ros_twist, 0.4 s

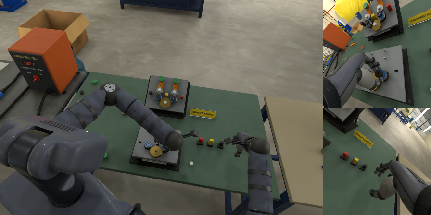R 620 -323 133, 0 0 -100, 94 34 0, 48, tips 15 15 124, 24 78 126, 6 78 125, -10 40 65, -21 39 59. L 474 -30 106, 2 -1 -100, -60 -80 0, 23, tips 14 -27 124, 24 -65 125, 6 -64 125, -10 -43 56, -22 -42 51. Base. Camera 12 -259 938, 58 33 -74, 53 -85 4

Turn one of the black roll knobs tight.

right_twist: {linear: {x: 0.000, y: 0.000, z: 0.000}, angular: {x: 0.00, y: 0.00, z: 0.00}}
right_gripper: {position: 0.048}
right_thumb: {thumb_x: 0.000, thumb_y: 0.000, thumb_z: 0.000}
right_index: {index_x: 0.000, index_y: 0.000, index_z: 0.000}
right_middle: {middle_x: 0.000, middle_y: 0.000, middle_z: 0.000}
right_ring: {ring_x: 0.000, ring_y: 0.000, ring_z: 0.000}
right_little: {little_x: 0.000, little_y: 0.000, little_z: 0.000}
left_twist: {linear: {x: -0.001, y: 0.002, z: -0.002}, angular: {x: 0.00, y: 0.00, z: 0.00}}
left_gripper: {position: 0.059}
left_thumb: {thumb_x: -0.001, thumb_y: 0.040, thumb_z: 0.000}
left_index: {index_x: 0.000, index_y: -0.042, index_z: 0.000}
left_middle: {middle_x: 0.000, middle_y: -0.047, middle_z: 0.000}
left_ring: {ring_x: 0.000, ring_y: 0.007, ring_z: 0.020}
left_little: {little_x: 0.001, little_y: 0.006, little_z: 0.017}
cmd_vel: {linear: {x: 0.000, y: 0.000}, angular: {z: 0.000}}
